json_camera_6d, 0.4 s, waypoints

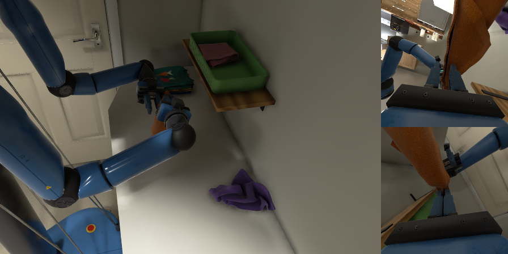R -74 -90 947, -23 -52 82, -89 -23 -39, 6. L -128 -63 1024, 25 76 -60, 93 -2 37, 25. Base. Camera 1759, 7 -71 -70
{"right": {"position": [-0.074, -0.090, 0.947], "rotation": [-0.394, 0.824, 0.408, -0.890, -0.232, -0.393], "gripper": 0.006}, "left": {"position": [-0.128, -0.063, 1.024], "rotation": [-0.275, 0.649, 0.710, 0.928, -0.015, 0.373], "gripper": 0.025}, "base": [0.000, 0.000, 0.000]}

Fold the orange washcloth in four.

{"right": {"position": [-0.074, -0.090, 0.946], "rotation": [-0.394, 0.824, 0.408, -0.890, -0.231, -0.394], "gripper": 0.006}, "left": {"position": [-0.128, -0.063, 1.024], "rotation": [-0.274, 0.649, 0.709, 0.928, -0.016, 0.373], "gripper": 0.025}, "base": [0.000, 0.000, 0.000]}
